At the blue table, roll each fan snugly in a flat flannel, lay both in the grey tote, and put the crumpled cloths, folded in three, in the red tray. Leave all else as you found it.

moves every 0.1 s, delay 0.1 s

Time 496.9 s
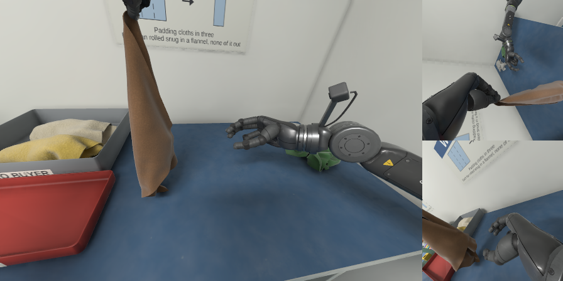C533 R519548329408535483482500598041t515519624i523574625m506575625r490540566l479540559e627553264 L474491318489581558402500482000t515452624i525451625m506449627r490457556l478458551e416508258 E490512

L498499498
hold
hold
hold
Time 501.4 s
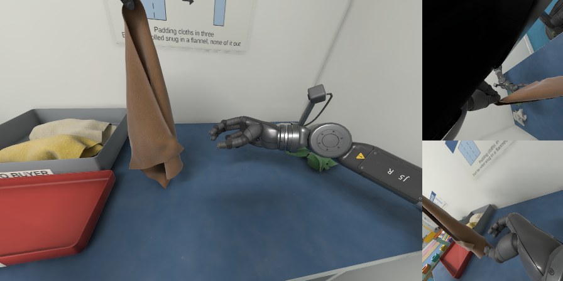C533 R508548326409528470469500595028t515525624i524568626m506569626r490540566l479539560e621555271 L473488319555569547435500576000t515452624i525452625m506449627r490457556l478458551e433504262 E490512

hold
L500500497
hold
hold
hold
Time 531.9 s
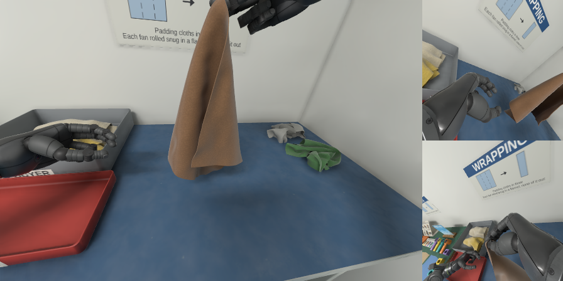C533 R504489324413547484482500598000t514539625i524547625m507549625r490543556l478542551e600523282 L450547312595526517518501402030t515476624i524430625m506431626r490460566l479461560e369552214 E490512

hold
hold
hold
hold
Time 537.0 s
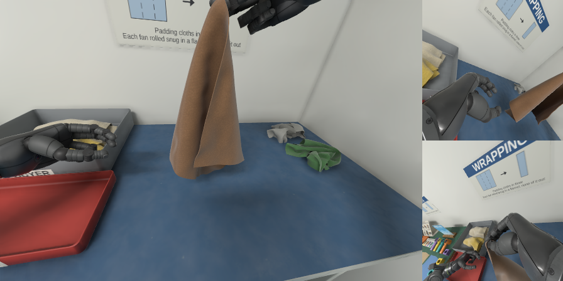C533 R504489324413547484482500598000t514539625i524547625m507549625r490543556l478542551e600523282 L450547312595526517518501402030t515476624i524430625m506431626r490460566l479461560e369552214 E490512

hold
hold
hold
hold
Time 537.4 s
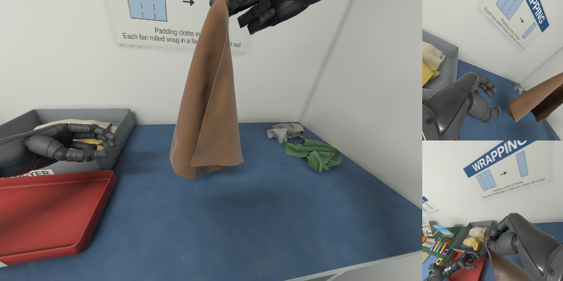C533 R504489324413547484482500598000t514539625i524547625m507549625r490543556l478542551e600523282 L450547312595526517518501402030t515476624i524430625m506431626r490460566l479461560e369552214 E490512

hold
hold
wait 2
R501499500500501500500 L503499499500499500500
R502499500500502500500 L505499498
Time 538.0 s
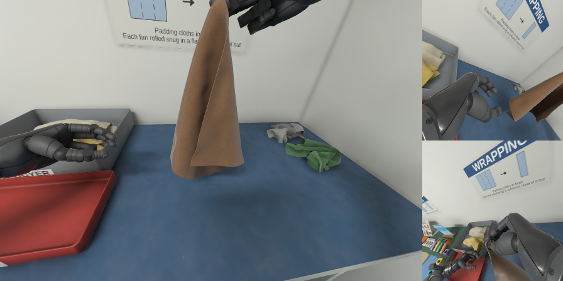C533 R504489324413547484482500598000t514539625i524547625m507549625r490543556l478542551e600523282 L450547312595526517518501402030t515476624i524430625m506431626r490460566l479461560e369552214 E490512

R502500501500504500500 L509498497500498500500
R502500502501505500500 L511498497
R501500503501506500500 L513499496500498500500
R501500502500506500500 L512499497500498500500
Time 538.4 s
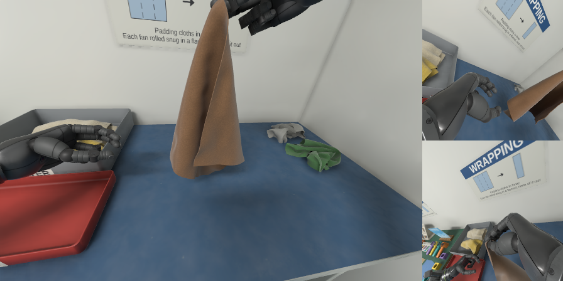C533 R504490326413547489487500599000t514539625i524547625m507549625r490543556l478542551e601523282 L453547312595526519520501402030t515476624i524430625m506431626r490460566l479461560e369551215 E490512

R502500502500506501500 L512499496500498500500
R502500502500506501500 L512499497500498500500
R502500503500506500500 L513499496500498500500e502496507
R501500503500506500500 L513499496500498500500e502495507
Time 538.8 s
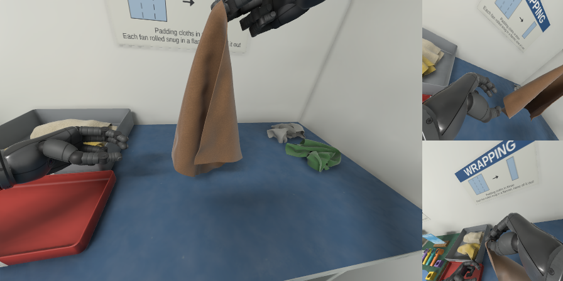C533 R504490327412547496495500600000t514539625i524547625m507549625r490543556l478542551e602522281 L458547311594525522523500403030t515476624i524430625m506431626r490460566l479461560e369550216 E490512

R501500502500506500500 L513499496500498500500
R501500502500506500500 L512499497500498500500
R502500502500505500500 L512499496500498500500
R501501502500505500500 L512498496500498500500
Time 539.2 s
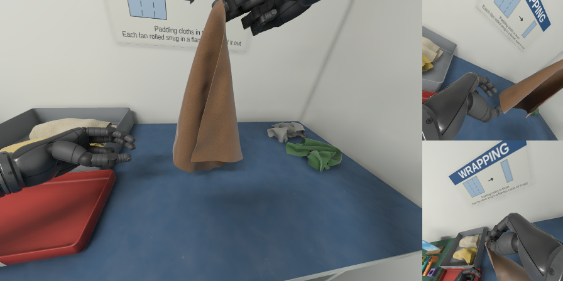C533 R505490329412547503503500600000t514539625i524547625m507548625r490543556l478542551e602521280 L462547310594525524525500403030t515476624i524430625m506431626r490460566l479461560e370549218 E490512

R501501502500506500500 L513499497500497500500
R501500503500506500500 L513499497
R501500503500506500500 L512499497500498499500
R501500502500506500500 L512499496500498499500
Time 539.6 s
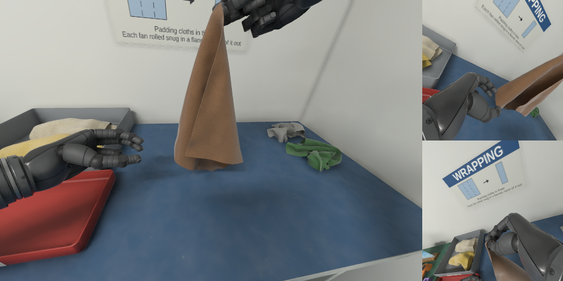C533 R505491330412547509510500599000t514539625i524547625m507548625r490543556l478542551e601520280 L467547309593525527528500404030t515476624i524430625m506431626r490460566l479461560e371549222 E490512

R501500502500506500500 L512499496500498500500
R501499502500505500500 L512499496500498500500
R501500502500505500500 L510499497500498500500
L508499498
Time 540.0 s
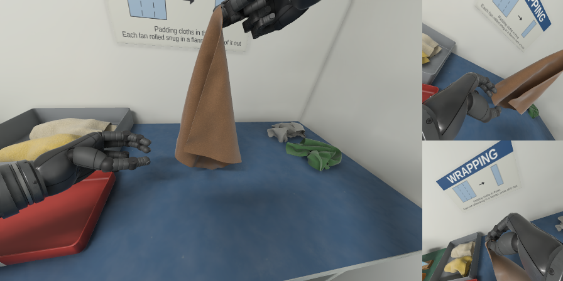C533 R505491332413547515518500598000t514539625i524547625m507548625r490543556l478542551e601519279 L471547308592525530531500405030t515476624i524430625m506431626r490460566l479461560e372550225 E490512

R500500500501502500500
hold
hold
hold
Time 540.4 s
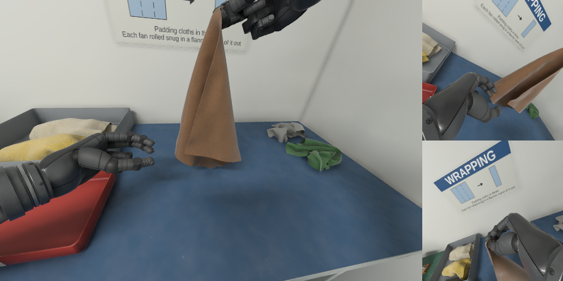C533 R505491332413547518520499598000t514539625i524547625m507548625r490543556l478542551e601518279 L473547308592525530531500405030t515476624i524430625m506431626r490460566l479461560e372551227 E490512

hold
hold
hold
hold
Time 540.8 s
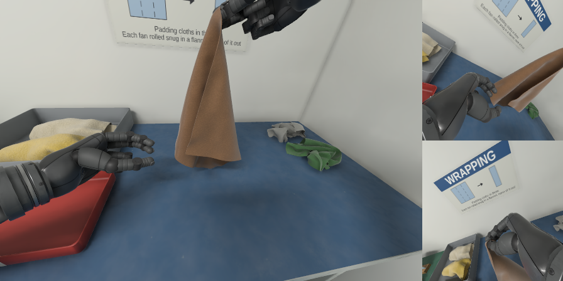C533 R505491332414547518520499598000t514539625i524547625m507548625r490543556l478542551e601518279 L473547308592525530531500405030t515476624i524430625m506431626r490460566l479461560e372551227 E490512

hold
hold
hold
hold
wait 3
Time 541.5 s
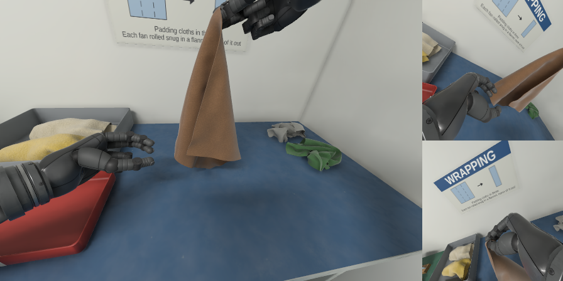C533 R505491332413547518520499598000t514539625i524547625m507548625r490543556l478542551e601518279 L473547308592525530531500405030t515476624i524430625m506431626r490460566l479461560e372551227 E490512

hold
hold
hold
hold
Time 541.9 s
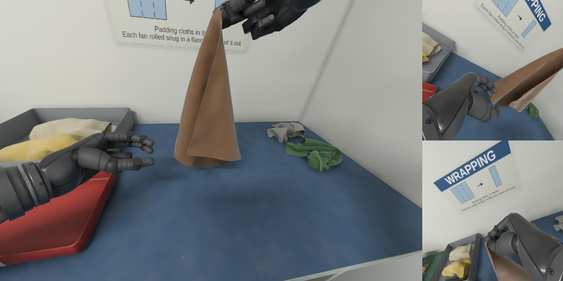C533 R505491332413547518520499598000t514539625i524547625m507548625r490543556l478542551e601518279 L473547308592525530531500405030t515476624i524430625m506431626r490460566l479461560e372551227 E490512

L501498499
L504498500
L509498501
L514499502500501501500e507495515
L518499503500502502500e509495519
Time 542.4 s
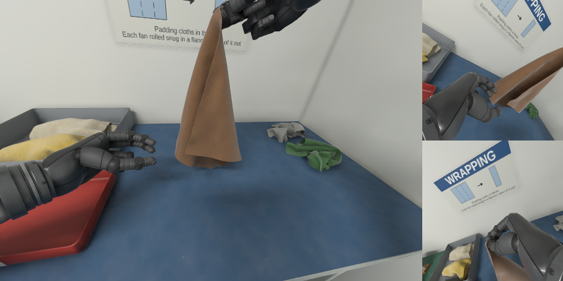C533 R505491332414547518520499598000t514539625i524547625m507548625r490543556l478542551e601518279 L474547308592525530531500405030t515476624i524430625m506431626r490460566l479461560e373551229 E490512

L520498504500502502500e510495521
L521499504
L520499504500501501500
L520498504
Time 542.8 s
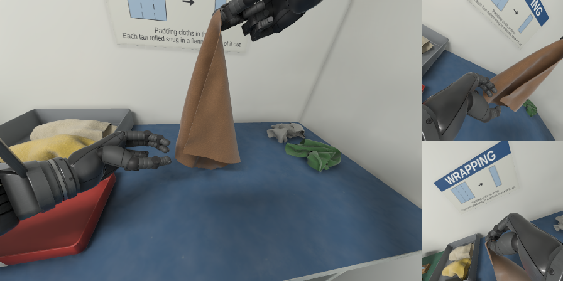C533 R505492333413547518520499598000t514539625i524547625m507548625r490543556l478542551e601518279 L481547310592527528529500404030t515476624i524430625m506431626r490460566l479461560e376550237 E490512

L520498504
L520499504
L520500504
L519500504
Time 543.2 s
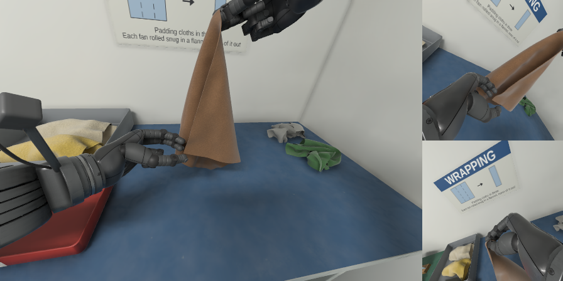C533 R505492333414547518520499598000t514539625i524547625m507548625r490543556l478542551e601518279 L489547312592527527528500404030t515476624i524430625m506431626r490460566l479461560e381550245 E490512

L516500503e512498515
L512500502500500500500e509497511
Le505498506
hold
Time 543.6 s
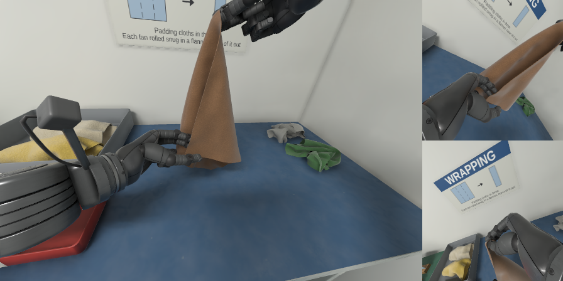C533 R505492333413547518520499598000t514539625i524547625m507548625r490543556l478542551e601519279 L495548314592527528529500404030t515476624i524430625m506431626r490460566l479461560e385550251 E490512

R500498499
L500498499
hold
hold
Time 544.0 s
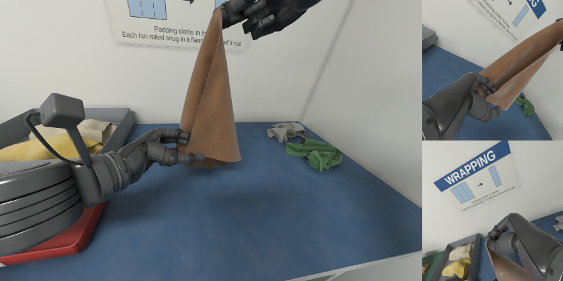C533 R505491332413547518520499598000t514539625i524547625m507548625r490543556l478542551e601518279 L496547313592527527528500404030t515476624i524430625m506431626r490460566l479461560e386549251 E490512

hold
hold
hold
Lt500499500m500501500
Lt500495500i500504501m500506500
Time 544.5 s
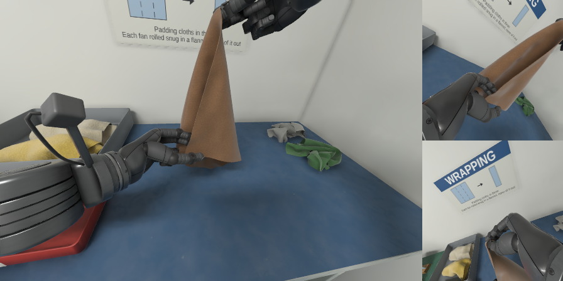C533 R505491332413547518520499598000t514539625i524547625m507548625r490543556l478542551e601518279 L496547314592527527529500404030t515476624i524430625m506431626r490460566l479461560e386549252 E490512

L500498499
Lt500495500i500505500m500506499
Lt500495500i500507500m500506500
Lt500496500i500507500m500506500
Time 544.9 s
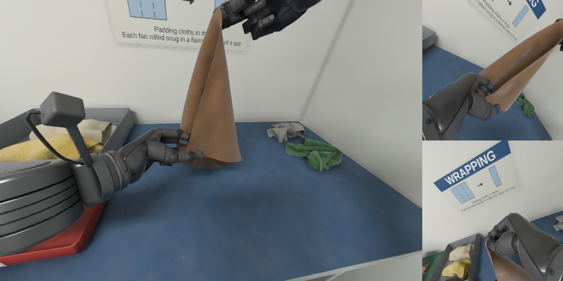C533 R505491332413547518520499598000t514539625i524547625m507548625r490543556l478542551e601518279 L496547314592527527529500404019t515471624i524435626m506438625r490460566l479461560e386549252 E490512

Lt500496500i500506500m500505500
Lt500495500i500507500m500506500
Lt500495500i500507500m500506500
Lt500495500i500507500m500505500
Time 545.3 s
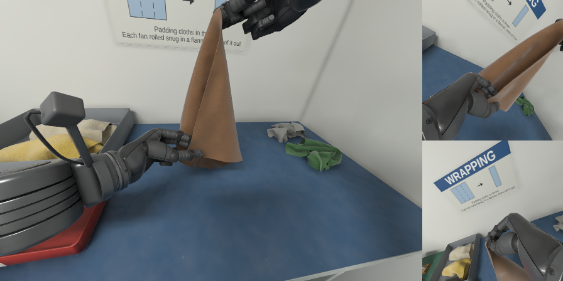C533 R505491332413547518520499598000t514539625i524547625m507548625r490543556l478542551e601518279 L496547314592527527529500404006t515465625i524443626m506445626r490460566l479461560e386549252 E490512

Lt500495500i500508499m500506500
Lt500495500i499507498m500506500
Lt500494499
Lt500492499i499503499
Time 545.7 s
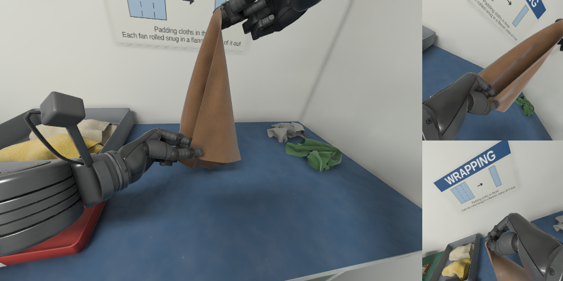C533 R505491332413547518520499598000t514539625i524547625m507548625r490543556l478542551e601518279 L496547314592527527528500404000t515462625i524451625m506450627r490460566l479461560e386549252 E490512

Lt501483494i497507497m499509494r500500499l500500499
Lt503469486i495514494m498516490r500500497l501500497
Lt505459476i493520490m497521485
Lt505460477m498519487r500500497l501499497
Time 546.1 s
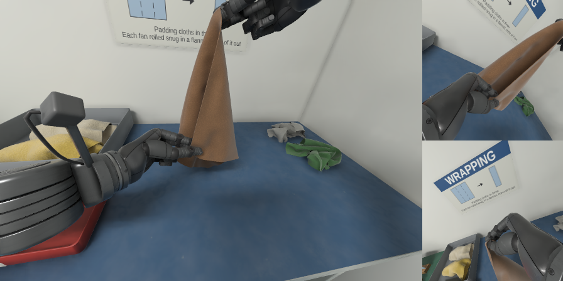C533 R505491332413547518520499598000t514539625i524547625m507548625r490543556l478542551e601518279 L496547314592527527528500404000t516459625i524450626m506452626r490460564l479461558e386549252 E490512

Lr500500497l501499497
hold
Lr500500497l500500498
Ll500500498
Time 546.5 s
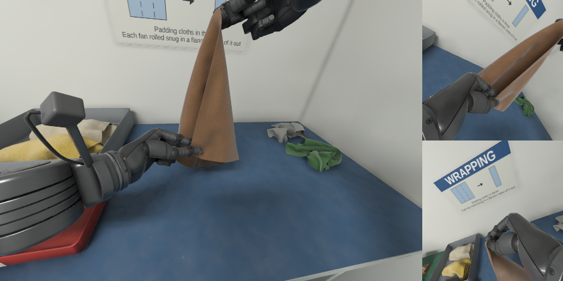C533 R505491332413547518520499598000t514539625i524547625m507548625r490543556l478542551e601518279 L496547314592527527529500404000t516459625i524451625m506454625r490460560l479460555e386549252 E490512

R500499498499499499500 L497497499500500501500r500499497l500500498
R500499497499498498500 L491494499499500503500l500499498
R500498496499497496500 L483489499498501507500
R500498494499495494500 L477485498497501510500r499499499
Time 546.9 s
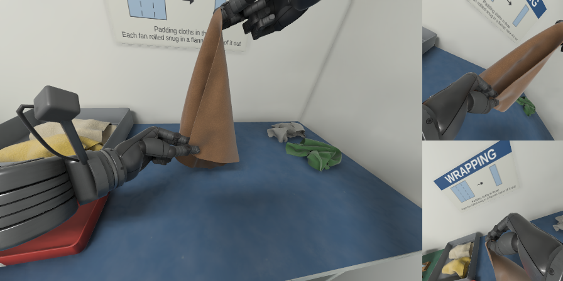C533 R505491332414548516518500598000t514539625i524547625m507548625r490543556l478542551e601518279 L493546314591530527529500404000t516459625i524451625m506454625r490459557l479460552e385548250 E490512

R501498493499494492500 L473481497497501512500l500499499
R501499493499493491500 L471480496496501513500r500499499
R502500493499493490500 L471479495496502514500r500499499
R502500492499493489500e493491499 L471479495496502515500
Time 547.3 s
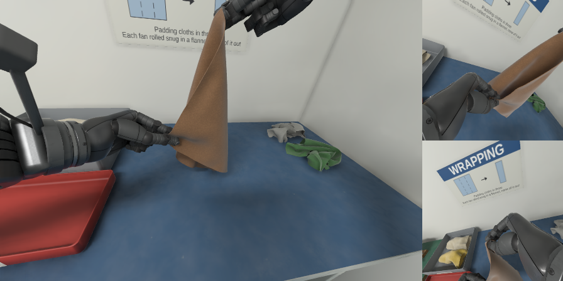C533 R506492330419558509510500599000t514539625i524547625m507548625r490543556l478542551e599517279 L483540313586545524527500404000t516458625i524451625m506454625r490458556l478459551e381538242 E490512

R503501491499494488500 L472479494496502515500
R504502491499494487500 L473478494496502516500
R505504492499494487500 L475477494496502516500r500499500e503480492
R504505492500494487500 L477476495496502517500
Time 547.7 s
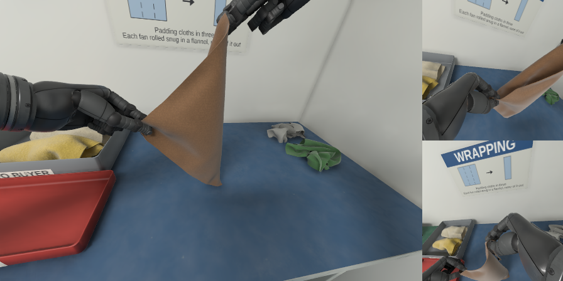C533 R507493327429570501502500600000t514539625i524547625m507548625r490543556l478542551e597513279 L472533311575563519525500403000t516458625i524451625m506454624r490458556l478458551e379531236 E490512

R504504492500494486500 L480475496496502517500
R505504491501494486500 L482474495496502517500
R505504491501494486500 L485473495496502517500
R504506491501494485500 L487472495497502518500m498517489
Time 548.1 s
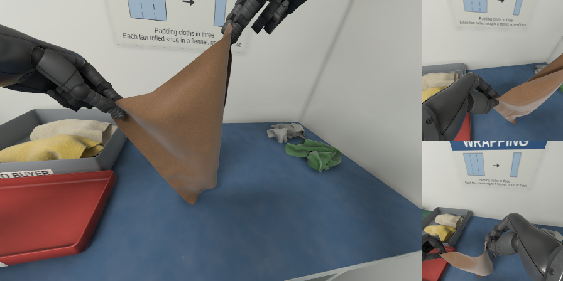C533 R510496324442582496494500600000t514539625i524547625m507548625r490543556l478542551e594510278 L463525309560579514522500403000t516458624i524451625m506454624r490457556l478458551e382523235 E490512

R504506491501495484500 L490471495497502518500
R504507490502495484500 L492470495497502518500
R504508488502495484500 L495470495496502517500e525476513
R504510487502495484500 L497469495497501518500e528476514
